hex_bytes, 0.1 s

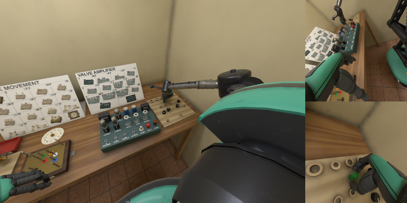R 107 552 621, -1 100 0, 32 0 95, 30, tips 15 24 124, 23 69 125, 6 70 125, -10 40 66, -21 39 60. L -379 426 17, 0 100 0, -62 0 -79, 96, tips 15 12 123, 21 -106 124, 4 -106 125, -13 -107 122, -28 -104 102. Base. Head -37 42. Camera 589, 1 68 73, 100 -1 0

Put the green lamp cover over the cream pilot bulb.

800800800800800800B5E8008228018007E08008007E0800800800800800800800800800800800800800000800800800800800800800800800800800800800800800800800800800800
